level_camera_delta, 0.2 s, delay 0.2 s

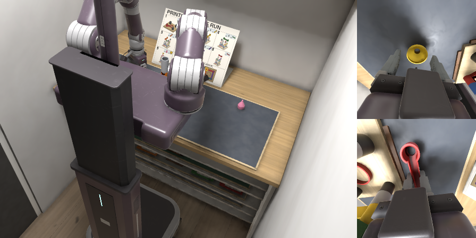R 111 1072 1231, 0 100 -1, 43 1 90, 20. L -143 1043 1326, 0 100 0, 64 0 -77, 80. Base. Camera 1111, 4 72 70, 100 -6 0

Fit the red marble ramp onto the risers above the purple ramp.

R504415508500520499480 L500500500 B500500500
